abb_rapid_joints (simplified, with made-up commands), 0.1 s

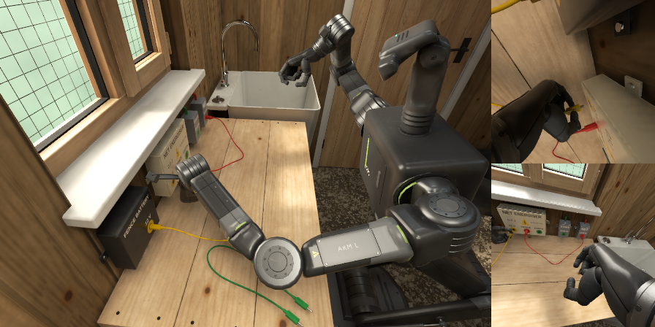R joints 131 82 -60 131 101 -104 83, 341 -301 302, 16 34 -93, 91 -42 0, 13, tips 17 27 107, 17 66 108, 6 44 74, -10 40 66, -22 39 59. L joints 85 16 -63 67 74 -71 153, 681 -28 68, 37 -86 -34, 0 -36 93, 2, tips 18 -34 107, 18 -57 108, 7 -45 62, -10 -44 55, -22 -42 50. Torso joints 172. Base. Camera 408 574 641, 9 -78 -62, -99 -11 -1
T_ROB_R: MoveAbsJ [130.7,81.7,-60.3,131.0,101.1,-103.9,82.9], v10, fine, tool0;
T_ROB_R: g_MoveTo 12.9;
T_ROB_R: Set_thumb [17.4,27.2,106.5];
T_ROB_R: Set_index [17.3,66.4,107.6];
T_ROB_R: Set_middle [6.3,43.8,74.4];
T_ROB_R: Set_ring [-9.8,39.9,66.1];
T_ROB_R: Set_little [-21.6,39.4,59.3];
T_ROB_L: MoveAbsJ [84.7,15.7,-62.8,67.1,74.4,-71.2,152.7], v10, fine, tool0;
T_ROB_L: g_MoveTo 2.4;
T_ROB_L: Set_thumb [17.5,-33.6,106.8];
T_ROB_L: Set_index [18.4,-56.8,108.5];
T_ROB_L: Set_middle [6.6,-45.2,61.6];
T_ROB_L: Set_ring [-10.0,-43.6,55.5];
T_ROB_L: Set_little [-22.0,-42.0,49.9];
Set_torso [172.4];
Set_base [0.0,0.0,0.0];

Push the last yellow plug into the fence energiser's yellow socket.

T_ROB_R: g_MoveTo 12.8;
T_ROB_R: Set_thumb [16.7,26.9,106.5];
T_ROB_R: Set_index [17.6,66.7,107.8];
T_ROB_R: Set_middle [6.3,43.9,74.5];
T_ROB_R: Set_ring [-9.9,40.3,66.2];
T_ROB_R: Set_little [-21.2,39.4,58.5];
T_ROB_L: MoveAbsJ [84.9,15.4,-62.8,66.4,74.6,-71.5,152.4], v30, fine, tool0;
T_ROB_L: g_MoveTo 0.0;
T_ROB_L: Set_thumb [19.6,-48.7,99.0];
T_ROB_L: Set_index [21.5,-42.4,99.8];
T_ROB_L: Set_middle [6.6,-45.9,60.9];
T_ROB_L: Set_ring [-10.1,-43.7,55.5];
T_ROB_L: Set_little [-21.9,-42.6,49.8];
Set_base [0.2,0.0,0.0];
